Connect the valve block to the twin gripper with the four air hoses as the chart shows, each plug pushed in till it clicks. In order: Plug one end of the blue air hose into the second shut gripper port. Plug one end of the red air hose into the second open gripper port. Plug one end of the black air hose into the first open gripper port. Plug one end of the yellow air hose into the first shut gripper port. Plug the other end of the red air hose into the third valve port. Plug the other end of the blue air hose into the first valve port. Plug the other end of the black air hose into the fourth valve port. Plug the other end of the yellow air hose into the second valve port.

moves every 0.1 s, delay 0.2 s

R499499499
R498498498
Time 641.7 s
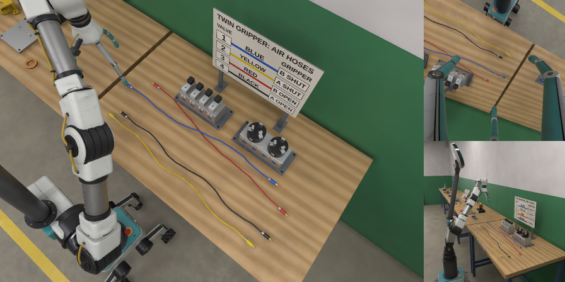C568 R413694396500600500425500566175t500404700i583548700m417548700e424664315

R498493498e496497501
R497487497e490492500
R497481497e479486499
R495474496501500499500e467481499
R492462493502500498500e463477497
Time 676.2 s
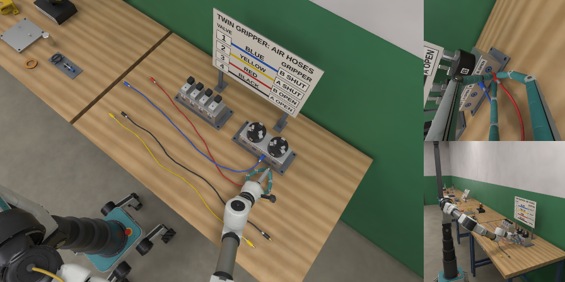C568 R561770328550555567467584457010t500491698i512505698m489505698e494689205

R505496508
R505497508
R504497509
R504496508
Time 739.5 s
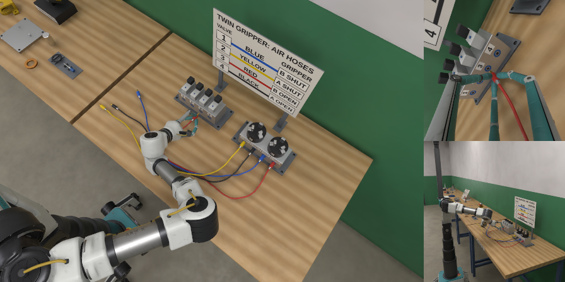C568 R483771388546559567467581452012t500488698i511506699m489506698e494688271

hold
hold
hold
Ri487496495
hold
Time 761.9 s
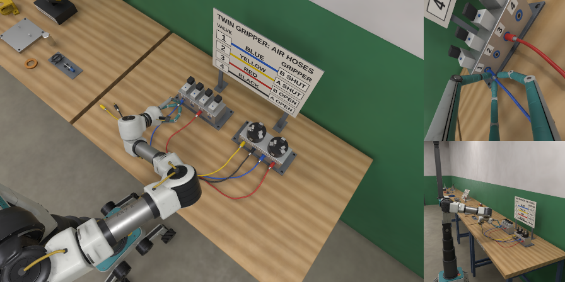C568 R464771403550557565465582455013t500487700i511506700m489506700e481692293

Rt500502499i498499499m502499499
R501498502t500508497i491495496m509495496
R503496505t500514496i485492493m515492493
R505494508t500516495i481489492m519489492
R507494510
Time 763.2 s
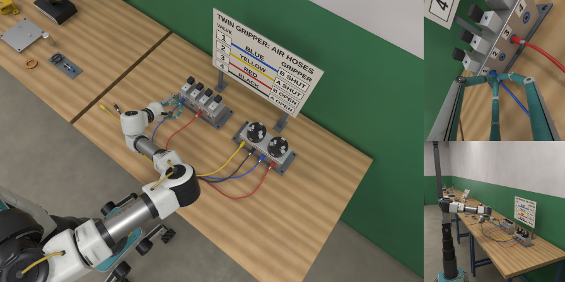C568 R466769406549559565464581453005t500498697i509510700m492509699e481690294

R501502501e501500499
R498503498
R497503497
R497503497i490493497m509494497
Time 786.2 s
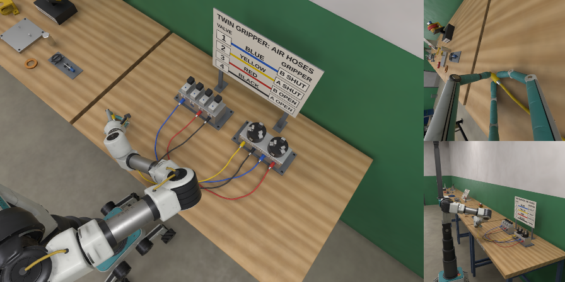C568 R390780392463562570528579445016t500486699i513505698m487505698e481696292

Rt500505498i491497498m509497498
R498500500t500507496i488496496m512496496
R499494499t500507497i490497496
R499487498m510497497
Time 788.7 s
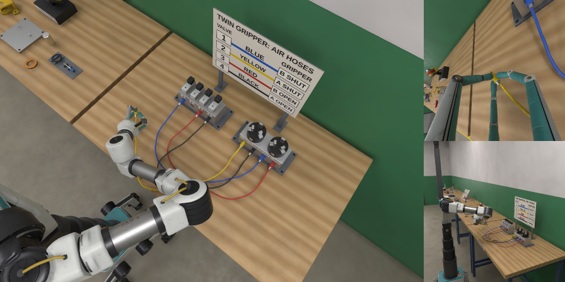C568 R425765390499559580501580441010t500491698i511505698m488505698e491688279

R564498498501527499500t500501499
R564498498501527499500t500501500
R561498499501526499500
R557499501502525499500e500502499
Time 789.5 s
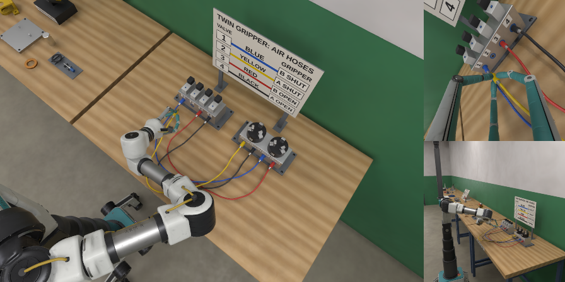C568 R466766389541557571471582451010t500491698i511505698m489505698e491691276

R511510513
R506505510
R504502507m513497495
hold
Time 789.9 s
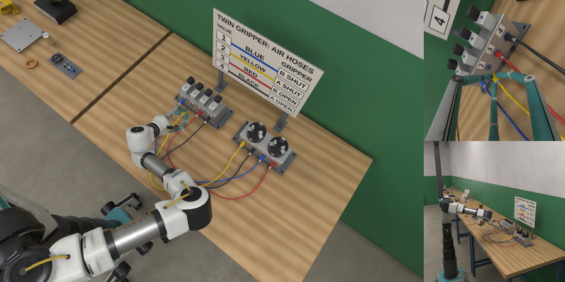C568 R472770394548557567466582454010t500491698i511505698m489505698e489694279

R501499503
hold
hold
hold
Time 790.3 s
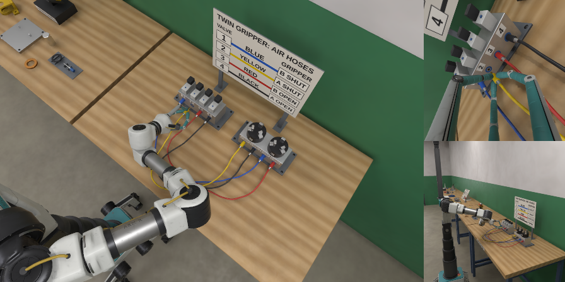C568 R473770395548557567466582454010t500491698i511505698m489505698e489694280

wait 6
Ri487497496
hold
Rm514497495
hold
hold
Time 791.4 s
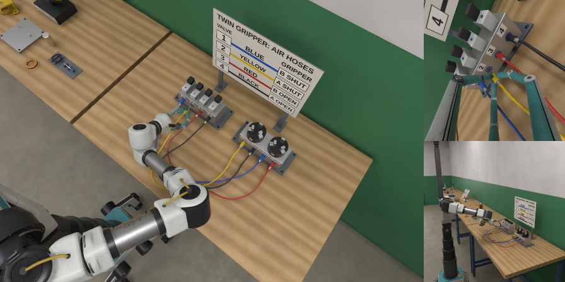C568 R473770395548557567466582454010t500491698i511505698m489505698e489694280

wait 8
R499499501501500499500
R501500502501501498500i486497495
R502501504502501497500
R503501505502501497500
R504500506m513498496
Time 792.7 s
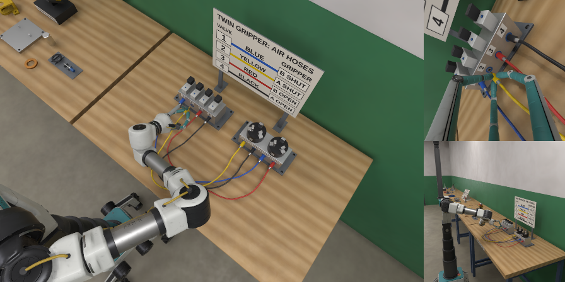C568 R474770396549556567467583455010t500491698i511505698m489505698e488695280

R504499507i487498496
R505498507501500499500
R505498508i486497495m513497495
R504497507
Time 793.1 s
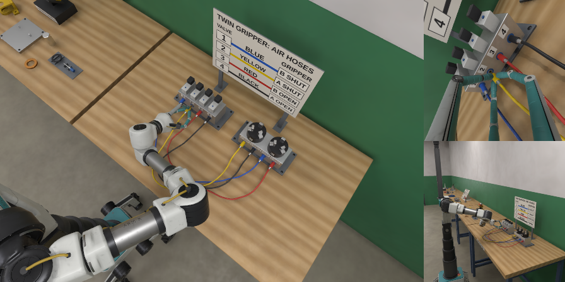C568 R475770398550554568468584457010t500491698i511505698m489505698e487696281

R503497506i487497496
Rm513497496
R502498504
hold
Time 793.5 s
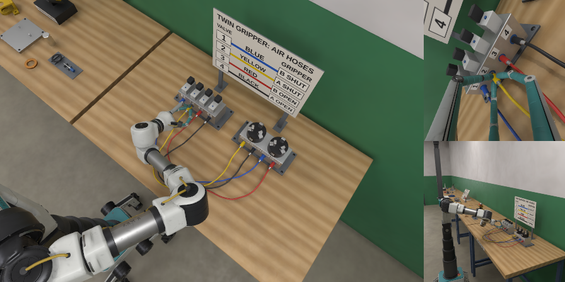C568 R477770399550553568469585457009t500491698i511506698m489505698e487695282

hold
Ri491497497m510498497
Ri497499499m503499499
Rt500499500i501500500m499500500
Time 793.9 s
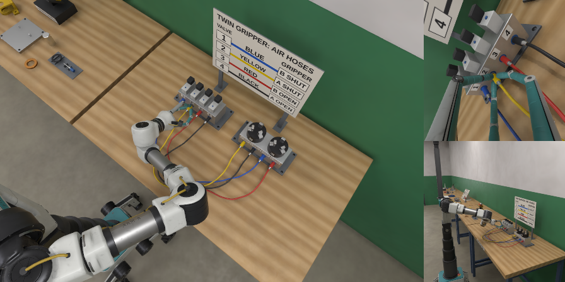C568 R477770400550553568469585457010t500492698i511506698m489506698e487695282

Rt500498500i501500500m499500500
Rt500497500i501501500m499501500
Rt500497500i501501500m498501500
Rt500497500i502501500m498501500
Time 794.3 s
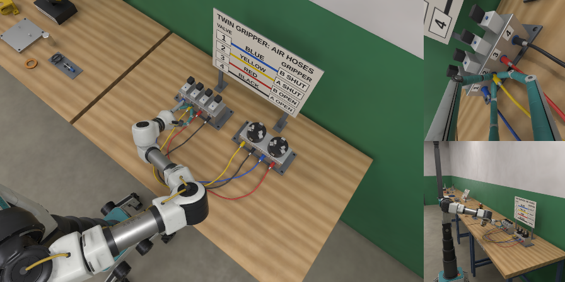C568 R477770400551553568469585457014t500490698i513507698m487506698e487695282

hold
R498499499t500496501m500501501
R496500497499500500500t500495501i501501501m500501501
R493500494498501501500t500496501m499501501
R490501491497501502500i501501501
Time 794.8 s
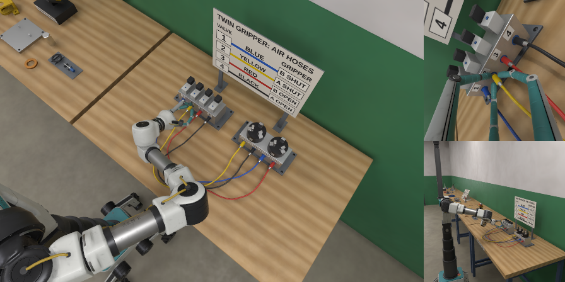C568 R477770400551553568469585457020t500485699i515508698m485508699e487695282

R488502489497502503500m499501500
R489502490
R491501492498501501500t500499500
hold
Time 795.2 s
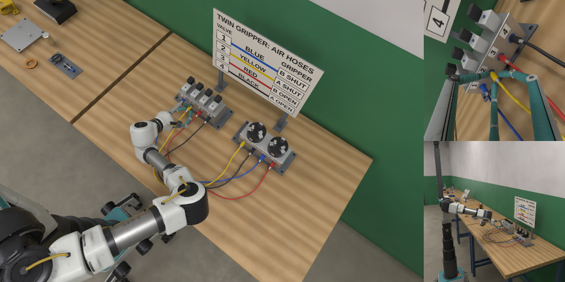C568 R475771397550556566466583455024t500482699i516509700m484509699e487695282

hold
hold
hold
Rt500504500i495498500m504498500
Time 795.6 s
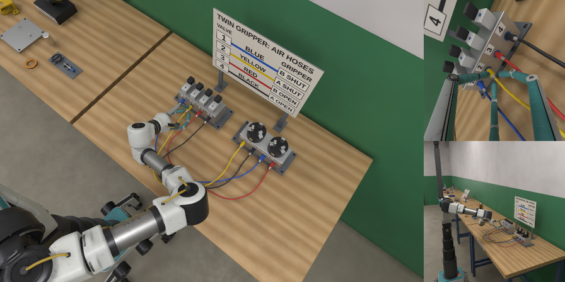C568 R473771396550557565466582454025t500481699i516509700m484509699e487695282

hold
Rt500504500i495498500m504498500
Rt500504500i496497500m504498500
Rt500504500i496497500m504498500
Rt500499500i499499500m504498500
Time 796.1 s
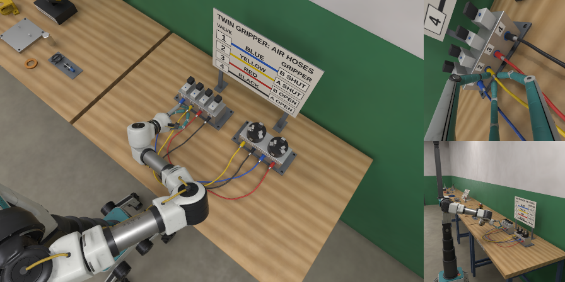C568 R473771396550557565466582454014t500485699i511507700m488507699e487695282

R500498501t500499500m504498500
R502496503m504498500
R505495506t500504499i494496498m503498499
R507494508t500509497i488493495m509495495
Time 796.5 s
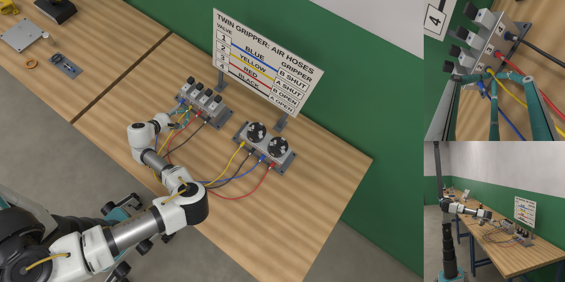C568 R473771396550557565466582454011t500486699i510506700m492505700e487695282

R507494510t500512496i482490493m515492493
R508494512500500500500t500511496i481489492m516490493
R510494513i481487492m517489493
R511493513e500493504
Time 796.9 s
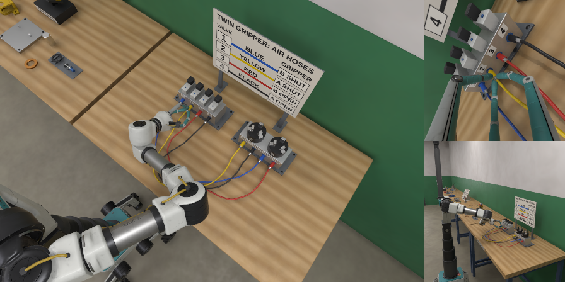C568 R475770397550558565465582454007t500491698i509508700m492505699e487694282

R510493513
hold
R506495508t500506498
R505497506
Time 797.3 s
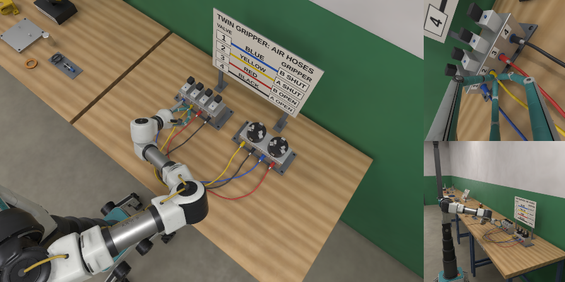C568 R476769399549559564465581453007t500495696i509511700m493508699e487693283

R502499502
R499501499
R498502497
R497502496
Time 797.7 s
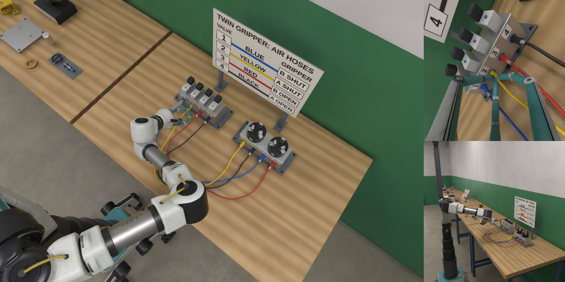C568 R476769399549559564465581453006t500495696i509510700m493508699e487693283

R497501496
hold
Rt500507498i484489493m514492494
Rt500505498i487491494m512494495
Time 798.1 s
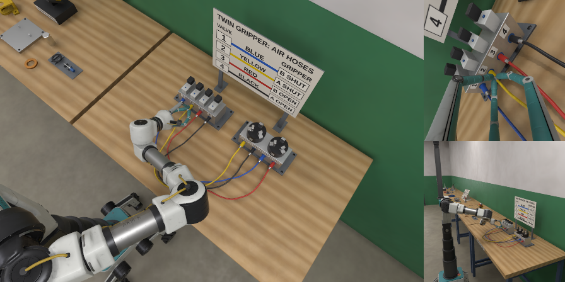C568 R475770398550558565465582454006t500491697i509506700m492504699e487694283

R498499499t500506498
hold
Ri486492494
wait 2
Rt500505499i488493495m510496496
Rt500499500i495497497m503500498
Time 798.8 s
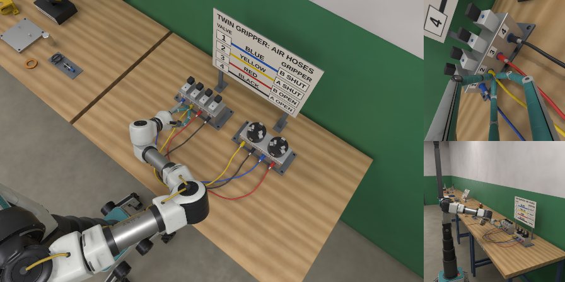C568 R475770398550557565465582454007t500490698i509505700m492503699e487694282

Rt500494501i504502499m495504500
Rt500492501i507504499m492506500
Rt500493501i507504500m492506501
Rt500497501i504502501m496503501
R497497498t500496500i504503500m496503500
R495493495t500496500i504502500m496502500
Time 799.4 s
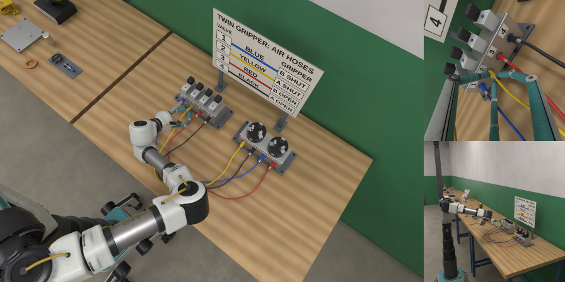C568 R475770397550557565465582454025t500481699i516509699m484509699e487694282

R490485489t500495500i504502500m496502500
R484474482t500492500i507504500m493504500
R479464474t500488500i511507500m489506500
R474457468t500490500m491505500e511479486
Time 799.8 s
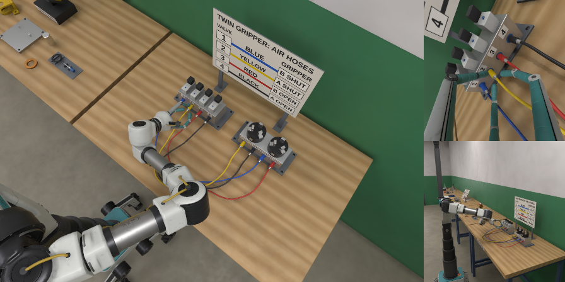C568 R474768396550557565465582454035t500475700i521512699m479512700e489693281

R471453464m495503500e510477487
R469452462e509478488
R469453463e507479491
R471456465
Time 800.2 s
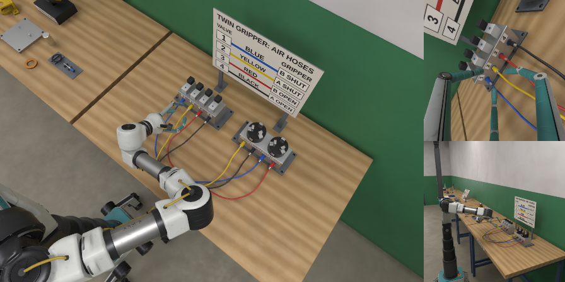C568 R466755386550557565465582454059t500464700i531518699m469518700e492686277

R475461470
R480469476
R485478482
R490486489
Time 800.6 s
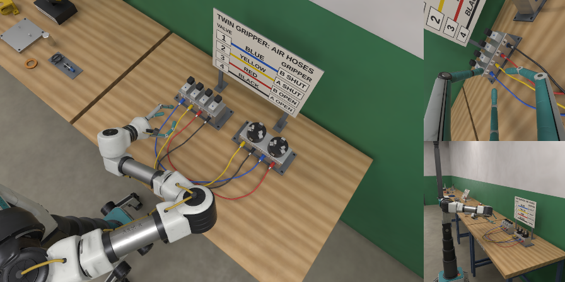C568 R458742375550557565465582454059t500464700i531518699m469518700e493681276

hold
R497496498
hold
hold
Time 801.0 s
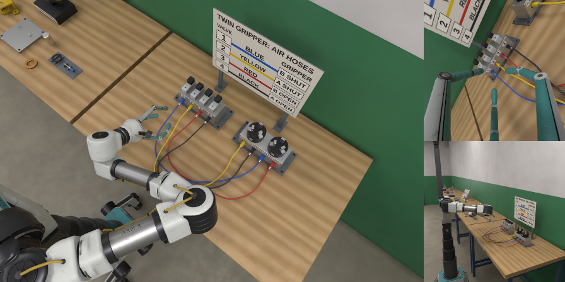C568 R455738372550557565465582454059t500464700i531518699m469518700e493680276

hold
hold
hold
hold
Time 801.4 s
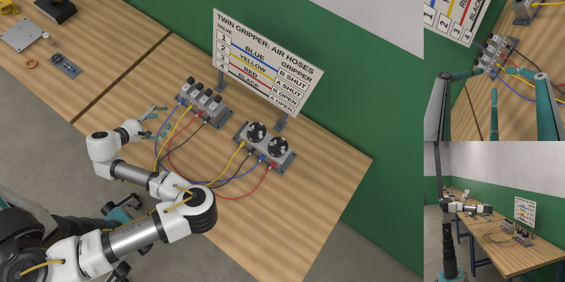C568 R455738372550557565465582454059t500464700i531518699m469518700e493680276

hold
hold
hold
hold
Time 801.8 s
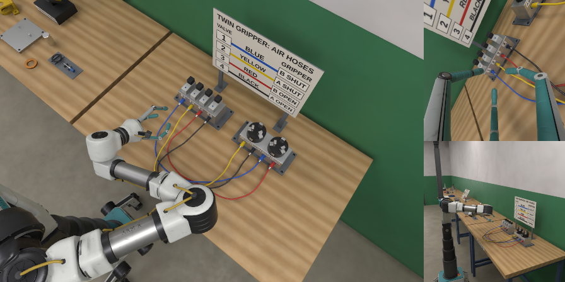C568 R455738372550557565465582454059t500464700i531518699m469518700e493680276

done
